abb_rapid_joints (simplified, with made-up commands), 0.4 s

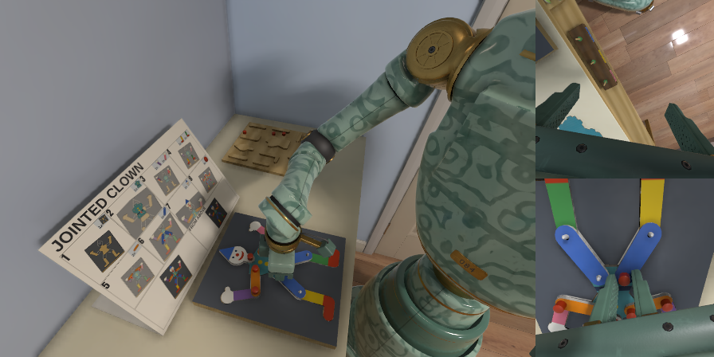R joints 28 31 -34 109 91 -137 129, 414 -220 43, 0 0 -100, 60 80 0, 19. L joints 107 32 -111 115 -114 86 -124, 412 119 178, 0 0 -100, 0 100 0, 110. Torso joints 336. Base. Camera 596 7 603, -39 -61 -69, -85 53 1
T_ROB_R: MoveAbsJ [28.5,31.1,-33.9,109.0,90.7,-136.7,128.6], v10, fine, tool0;
T_ROB_R: g_MoveTo 19.0;
T_ROB_L: MoveAbsJ [106.5,32.5,-110.7,115.0,-114.1,86.2,-124.2], v10, fine, tool0;
T_ROB_L: g_MoveTo 110.0;
Set_torso [336.2];
Set_base [0.0,0.0,0.0];

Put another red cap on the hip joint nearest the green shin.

T_ROB_R: MoveAbsJ [31.0,33.9,-35.1,111.8,96.8,-139.3,133.4], v60, fine, tool0;
Set_base [0.0,0.1,0.0];
